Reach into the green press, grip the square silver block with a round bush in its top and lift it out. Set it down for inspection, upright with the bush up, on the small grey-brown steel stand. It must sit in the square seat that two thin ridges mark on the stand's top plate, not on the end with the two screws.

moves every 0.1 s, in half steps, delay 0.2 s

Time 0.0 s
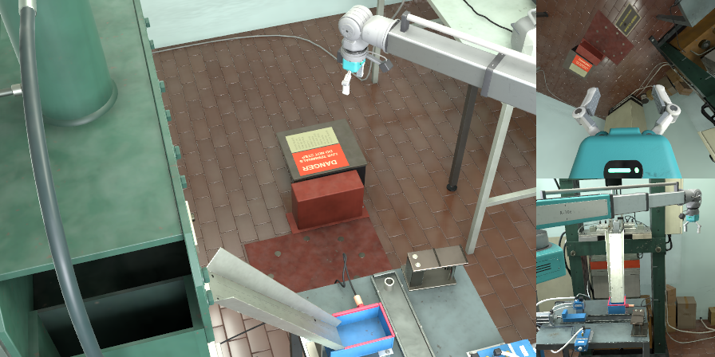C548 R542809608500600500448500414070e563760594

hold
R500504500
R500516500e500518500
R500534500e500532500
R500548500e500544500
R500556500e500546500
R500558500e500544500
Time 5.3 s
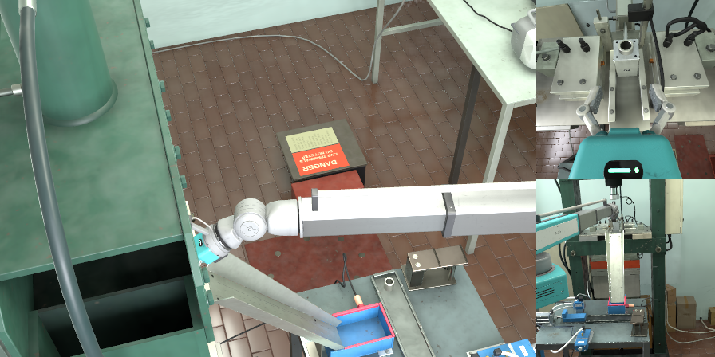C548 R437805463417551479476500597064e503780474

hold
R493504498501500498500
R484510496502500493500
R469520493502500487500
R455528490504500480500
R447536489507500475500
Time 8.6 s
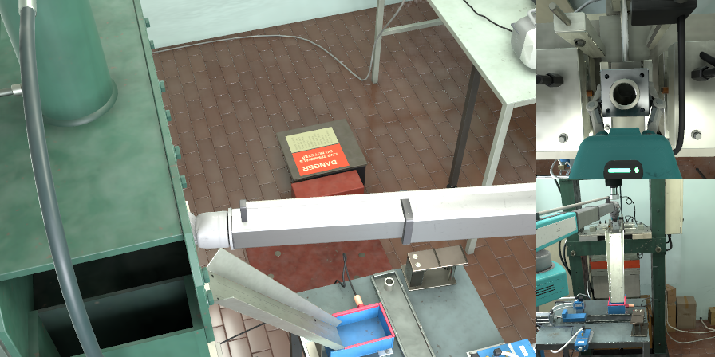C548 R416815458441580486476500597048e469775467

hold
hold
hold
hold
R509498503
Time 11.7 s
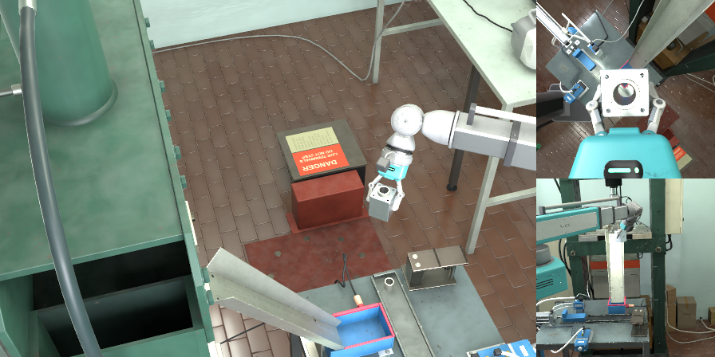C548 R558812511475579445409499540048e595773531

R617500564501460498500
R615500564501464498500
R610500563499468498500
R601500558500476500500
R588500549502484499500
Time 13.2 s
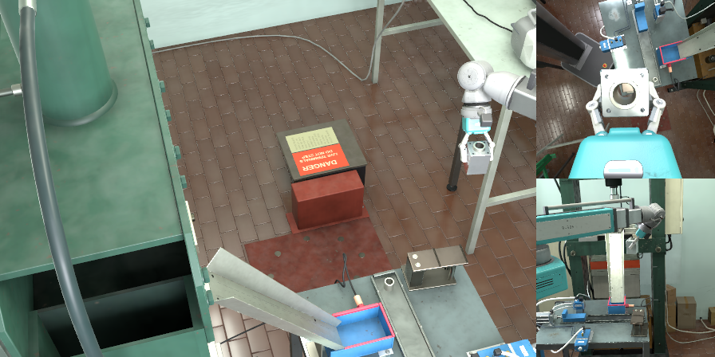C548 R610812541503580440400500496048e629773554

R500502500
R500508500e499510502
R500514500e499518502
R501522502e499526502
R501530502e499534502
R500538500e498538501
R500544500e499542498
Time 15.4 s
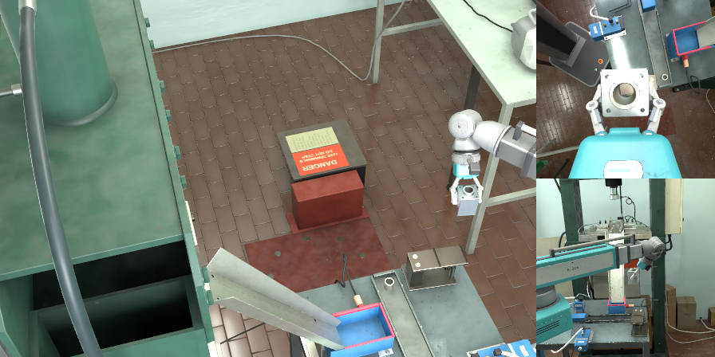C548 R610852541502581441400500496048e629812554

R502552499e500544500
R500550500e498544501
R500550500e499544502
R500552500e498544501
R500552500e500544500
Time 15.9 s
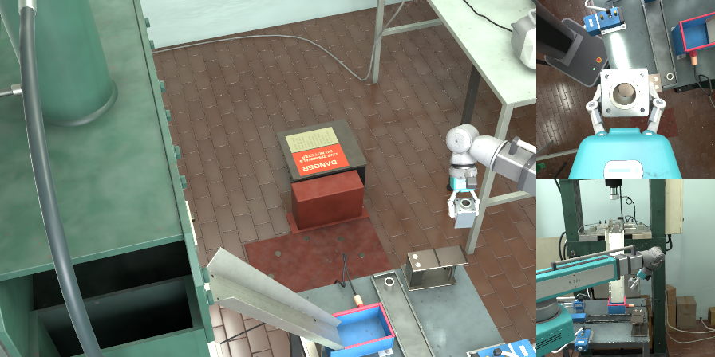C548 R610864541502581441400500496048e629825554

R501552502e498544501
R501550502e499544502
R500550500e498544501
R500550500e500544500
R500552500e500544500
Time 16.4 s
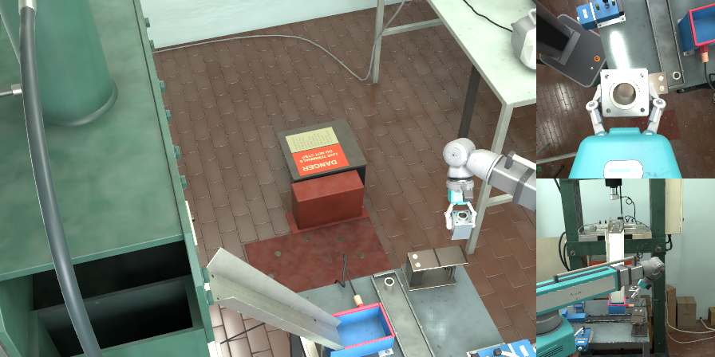C548 R610877541502581441400500496048e629837554

R500548500e501544502
R500542500e499544504
R501532502e500538506
R500522500e499526504
R502512499e500514500
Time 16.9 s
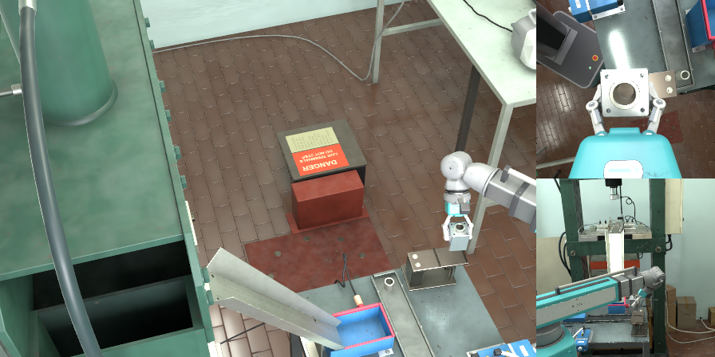C548 R610889541503580440400500496048e629850554

Re500508500
hold
hold
R499498502
R497498505498498501500
R496498507
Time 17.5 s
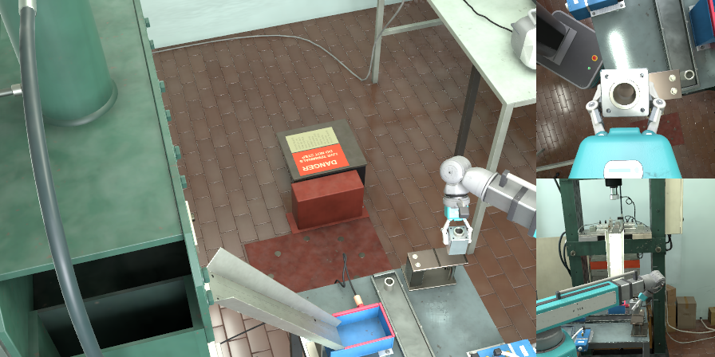C548 R610892541503580440400500496048e629853554

R496500507
R499500504
R501500502
hold
hold
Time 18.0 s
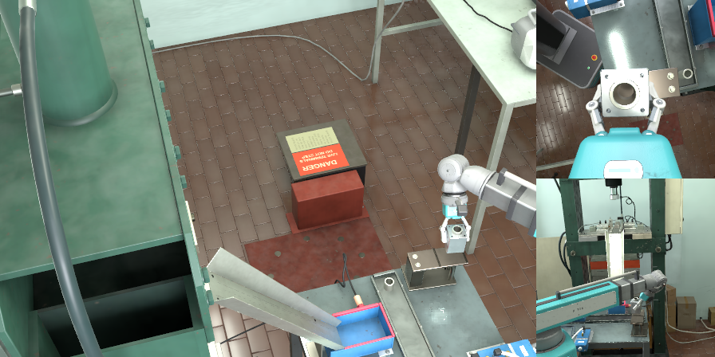C548 R610892542503579439400500495048e628853556

R500504500e501506502
R500518500e501520502
R500534500e500534500
R500546500e499542498
R500548500e499544498
R500542500e501544502
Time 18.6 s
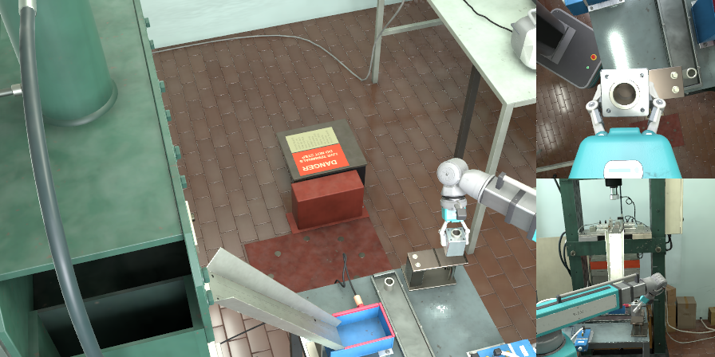C548 R610897542503579439400500495048e628857556

R501528502e501530502
hold
R498498501
hold
R500498500498500501500
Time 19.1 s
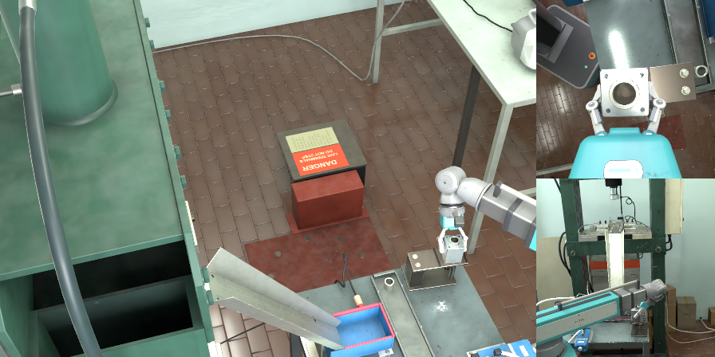C548 R609904542503579439400500495048e628865556

hold
hold
hold
R500502500
R500504500
hold
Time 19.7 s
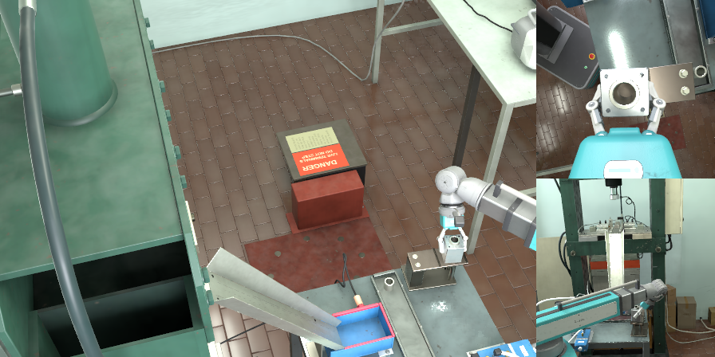C548 R609904542503579439400499495048e628865556

hold
R500504500500500500522
hold
hold
hold
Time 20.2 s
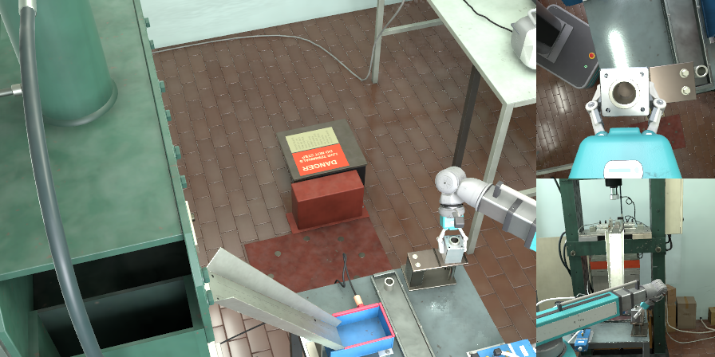C548 R609905542503580439400500495052e627866556

hold
hold
hold
hold
R500498500
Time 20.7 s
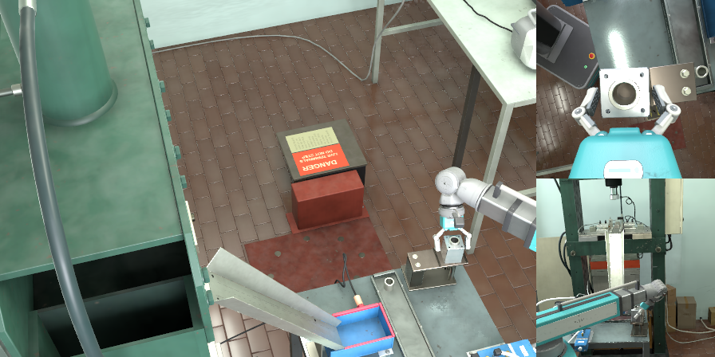C548 R609904542503579439400500495070e627866556

R502490499e500490500
R500476500e500476500
R500460500e501464502
R500448500e499456504
R500442500e500454506
R500444500e499456504
R500446500e501456502
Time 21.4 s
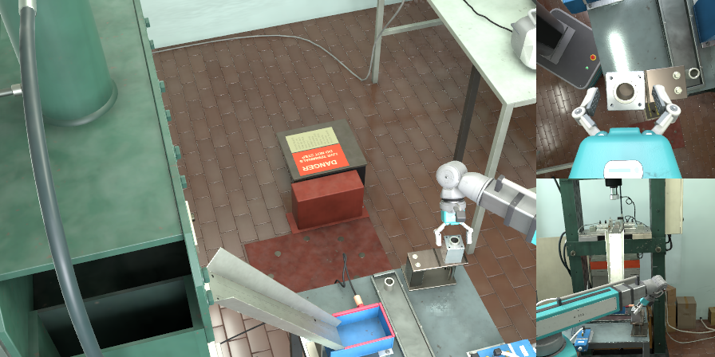C548 R610897542503579438400499495070e628859556

R500446500e501456502
R500446500e501456502
R500446500e501456502
R500452500e501456498
R500464500e501460496
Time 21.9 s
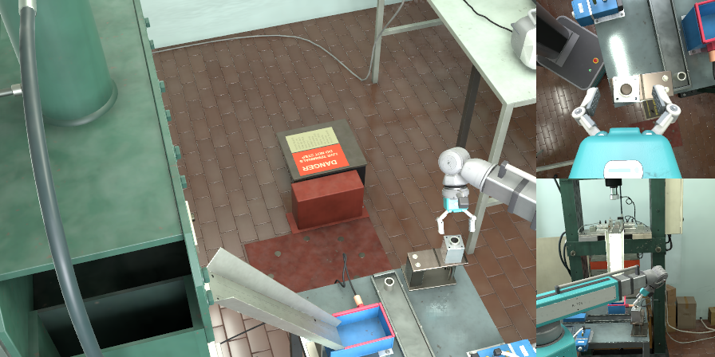C548 R609883542503578437400500495070e627844557

hold
hold
R500502500
hold
hold
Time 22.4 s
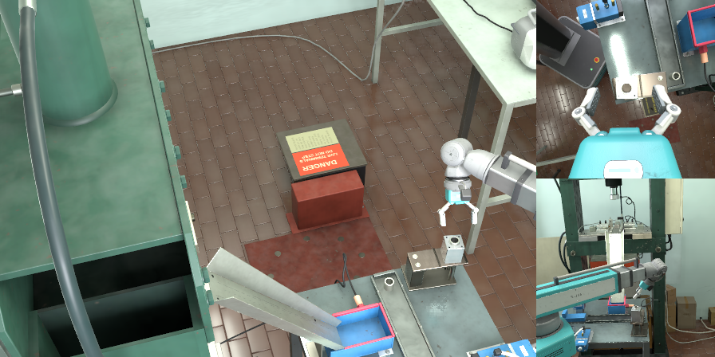C548 R609877542503579439400500495070e628838556

hold
hold
hold
hold
hold
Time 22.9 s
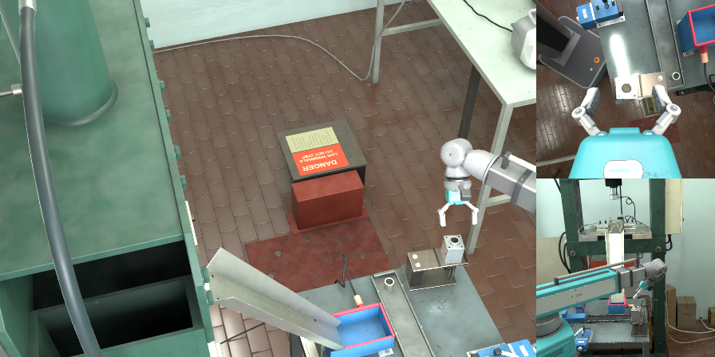C548 R609877542503579439400500495070e628839556

hold
hold
hold
hold
hold
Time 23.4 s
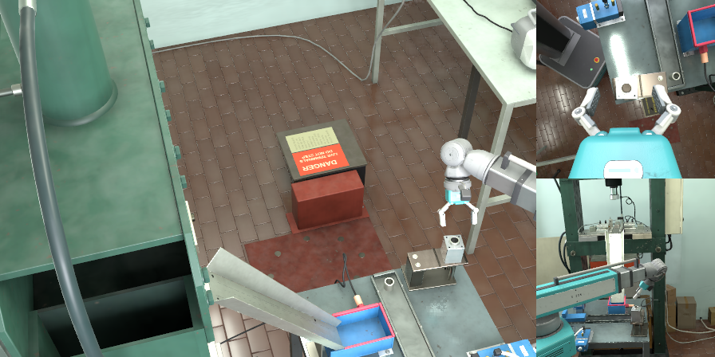C548 R609877542503579439400500495070e628839556

done
